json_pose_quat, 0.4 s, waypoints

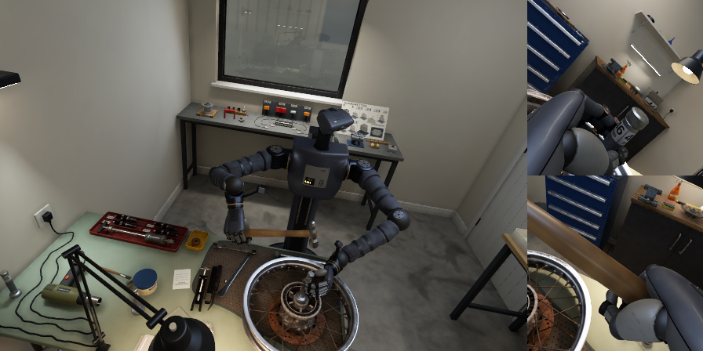R 659 -260 356, 4 33 -94, 100 2 5, 0, tips 35 64 102, 20 40 65, 5 39 64, -10 37 59, -23 37 54. L 678 -12 231, 37 -93 -7, -92 -36 -14, 9, tips 14 -35 123, 20 -59 124, 4 -60 125, -12 -61 122, -28 -58 109. Base. Camera 1421 -164 1157, -84 -7 -54, -15 98 11
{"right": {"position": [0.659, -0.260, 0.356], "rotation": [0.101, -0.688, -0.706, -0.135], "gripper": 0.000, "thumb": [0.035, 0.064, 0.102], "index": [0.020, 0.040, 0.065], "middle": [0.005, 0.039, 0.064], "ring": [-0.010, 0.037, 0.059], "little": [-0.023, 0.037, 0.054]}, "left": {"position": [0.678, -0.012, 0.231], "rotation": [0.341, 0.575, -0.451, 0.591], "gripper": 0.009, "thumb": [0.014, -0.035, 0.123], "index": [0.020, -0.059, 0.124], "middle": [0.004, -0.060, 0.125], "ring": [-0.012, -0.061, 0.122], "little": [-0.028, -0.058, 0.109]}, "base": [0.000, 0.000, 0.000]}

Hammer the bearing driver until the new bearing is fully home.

{"right": {"position": [0.659, -0.260, 0.358], "rotation": [0.109, -0.687, -0.704, -0.145], "thumb": [0.035, 0.065, 0.101], "index": [0.021, 0.046, 0.057], "middle": [0.005, 0.048, 0.061], "ring": [-0.010, 0.043, 0.052], "little": [-0.022, 0.039, 0.054]}, "left": {"position": [0.677, -0.013, 0.224], "rotation": [0.343, 0.576, -0.450, 0.590], "gripper": 0.000, "thumb": [0.020, -0.071, 0.106], "index": [0.020, -0.038, 0.116], "middle": [0.005, -0.048, 0.120], "ring": [-0.012, -0.055, 0.120]}}
